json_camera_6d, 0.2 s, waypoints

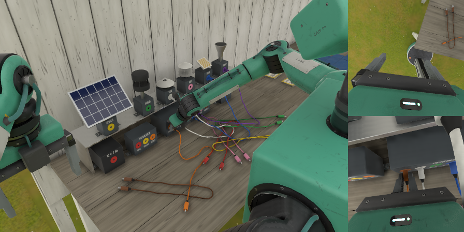R -2 52 1255, -34 47 82, 74 -41 54, 14. L -227 125 473, 4 82 57, 68 -44 58, 110. Base. Camera 814, -5 -82 -57
{"right": {"position": [-0.002, 0.052, 1.255], "rotation": [-0.587, -0.783, 0.206, 0.737, -0.411, 0.537], "gripper": 0.014}, "left": {"position": [-0.227, 0.125, 0.473], "rotation": [-0.728, -0.366, 0.580, 0.684, -0.438, 0.583], "gripper": 0.110}, "base": [0.000, 0.000, 0.000]}

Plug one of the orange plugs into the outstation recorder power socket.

{"right": {"position": [-0.002, 0.052, 1.255], "rotation": [-0.588, -0.782, 0.207, 0.737, -0.411, 0.537], "gripper": 0.028}, "left": {"position": [-0.227, 0.125, 0.473], "rotation": [-0.728, -0.366, 0.579, 0.684, -0.439, 0.582], "gripper": 0.110}, "base": [0.000, 0.000, 0.000]}
